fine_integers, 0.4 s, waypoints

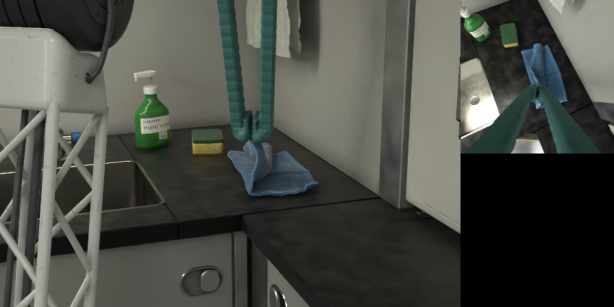R 809 -146 1200, 27 0 -96, -7 -100 -3, 2. Camera -493 -319 1527, 95 16 -28, 16 -99 -2
80938,-14569,120044,-30956,1215,-4188,164

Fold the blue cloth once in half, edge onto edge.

80400,-21132,117501,-30702,5258,-3360,0
